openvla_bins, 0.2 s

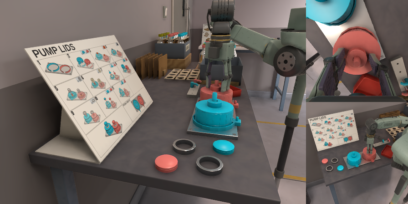R 229 -63 784, 3 94 35, -71 -23 66, 53. Base. Camera 315, -2 -94 -35

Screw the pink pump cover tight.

128 128 128 126 50 99 113 128 128 128
